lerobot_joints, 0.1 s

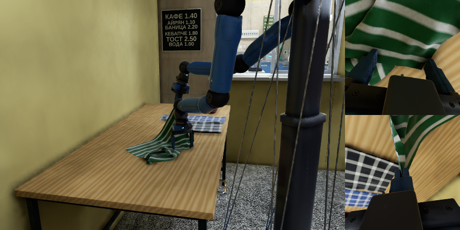R joints -31 42 50 0 -76 -144, 639 114 1013, 24 13 -96, 7 99 15, 2. L joints -1 3 76 2 -80 -16, 442 202 823, -1 -3 -100, -28 -96 3, 94. Torso joints 836. Base. Camera -772 978 1359, 84 -49 -25, -51 -86 -2
{"right_j1.pos": -30.6, "right_j2.pos": 41.8, "right_j3.pos": 50.2, "right_j4.pos": -0.2, "right_j5.pos": -76.2, "right_j6.pos": -144.4, "right_grip.pos": 3, "left_j1.pos": -1.1, "left_j2.pos": 3.4, "left_j3.pos": 76.1, "left_j4.pos": 1.7, "left_j5.pos": -79.9, "left_j6.pos": -15.7, "left_grip.pos": 100, "t1.pos": 836.4, "forward.pos": 0.0, "left.pos": 0.0, "turn_left.pos": 0.0}

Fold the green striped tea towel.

{"right_j1.pos": -30.6, "right_j2.pos": 41.7, "right_j3.pos": 50.4, "right_j4.pos": -0.2, "right_j5.pos": -76.3, "right_j6.pos": -144.4, "right_grip.pos": 0, "left_j1.pos": -3.5, "left_j2.pos": 2.0, "left_j3.pos": 80.1, "left_j4.pos": 0.9, "left_j5.pos": -82.3, "left_j6.pos": -13.9, "left_grip.pos": 89, "t1.pos": 836.4, "forward.pos": 0.0, "left.pos": 0.0, "turn_left.pos": 0.0}
